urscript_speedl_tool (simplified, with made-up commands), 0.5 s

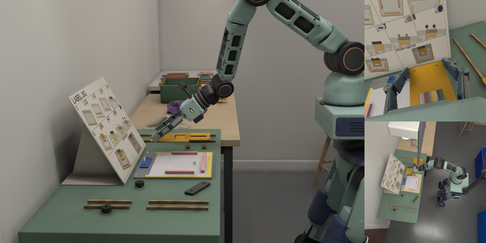R -94 434 1686, -80 60 7, 8 0 100, 104. Base. Camera 514, 0 23 97, 100 2 0

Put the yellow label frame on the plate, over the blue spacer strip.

speedl(in_tool([-0.046, -0.203, -0.029, 0.00, 0.00, 0.00]), a=5)
rq_move(80)
set_base([0.000, 0.000, 0.000])
